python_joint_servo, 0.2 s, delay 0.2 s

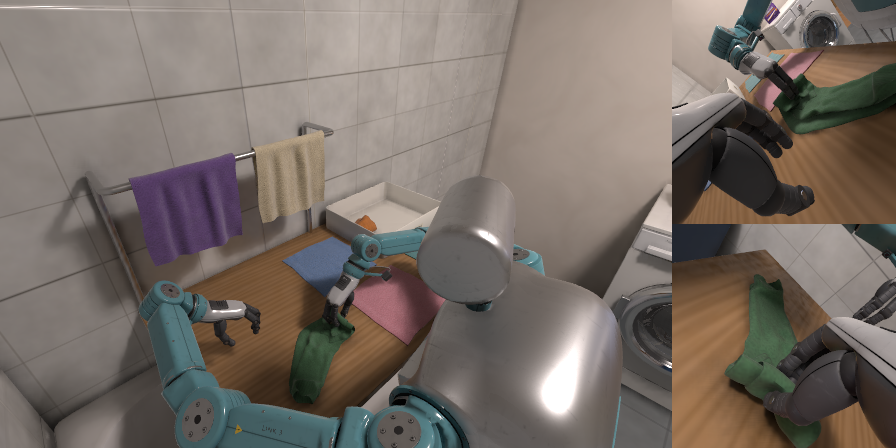R joints 81 41 -73 109 91 -57 -24, 475 -52 37, 1 11 -99, 9 99 11, 7, tips 15 36 124, 21 58 125, 4 59 125. L joints 87 28 -52 53 109 -101 -82, 588 183 97, -6 -19 -98, 31 93 -20, 46, tips 15 -16 124, 21 -77 125, 4 -77 125. Torso joints 185. Base. Camera 30 456 762, 57 -64 -51, -75 -66 -1
right.servo_j([1.415, 0.713, -1.272, 1.905, 1.589, -0.989, -0.426])
right.gripper.move(0.007)
right.move_thumb(0.015, 0.036, 0.124)
right.move_index(0.021, 0.058, 0.125)
right.move_middle(0.004, 0.059, 0.125)
left.servo_j([1.521, 0.491, -0.904, 0.919, 1.902, -1.758, -1.426])
left.gripper.move(0.046)
left.move_thumb(0.015, -0.016, 0.124)
left.move_index(0.021, -0.077, 0.125)
left.move_middle(0.004, -0.077, 0.125)
torso.move(0.185)
base.move(0.000, 0.000, 0.000)

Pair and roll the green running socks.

right.servo_j([1.581, 0.589, -1.356, 1.860, 1.529, -1.227, -0.272])
right.gripper.move(0.000)
right.move_thumb(0.016, 0.041, 0.122)
right.move_index(0.020, 0.055, 0.124)
right.move_middle(0.004, 0.058, 0.125)
left.gripper.move(0.047)
left.move_thumb(0.015, -0.016, 0.125)
left.move_index(0.021, -0.078, 0.125)
